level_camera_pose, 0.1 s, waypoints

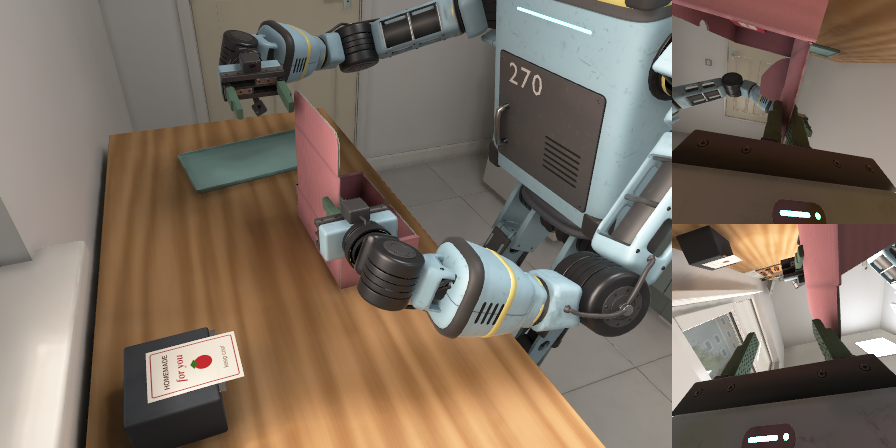R -116 310 741, 35 14 -93, 94 0 35, 75. L 1 423 622, -35 13 93, -94 1 -35, 8. Base. Camera 1434, 1 60 80, 100 -1 0
R471577435535514407594500535075 L500606405465513593406501465008 B500500500

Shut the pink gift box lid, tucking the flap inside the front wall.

R478577433536514408593489535075 L500606405465514593406501465000 B499500500
